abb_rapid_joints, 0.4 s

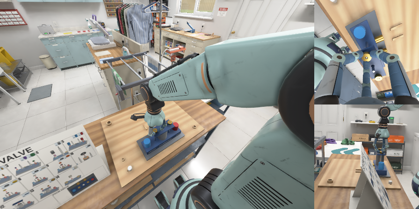R joints -3 -10 128 -1 52 58, 296 13 167, -1 0 -100, 57 -82 0, 20, tips 0 -18 146, 15 9 146, -16 8 146. Torso joints 243. Base. Camera 43 165 634, 60 -39 -69, -55 -84 0
MoveAbsJ [-2.6,-9.9,128.4,-0.8,52.5,58.3], vmax, fine, tool0;
g_MoveTo 19.5;
Set_thumb [0.0,-18.0,145.6];
Set_index [15.4,8.6,145.9];
Set_middle [-15.5,8.3,146.2];
Set_torso [242.7];
Set_base [0.0,0.0,0.0];

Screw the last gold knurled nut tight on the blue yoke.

MoveAbsJ [-2.7,-10.1,128.5,-0.8,52.5,107.4], vmax, fine, tool0;
g_MoveTo 4.8;
Set_thumb [0.0,-9.2,141.6];
Set_index [2.8,2.0,139.8];
Set_middle [-4.5,0.3,140.0];
Set_base [-0.1,0.2,0.0];
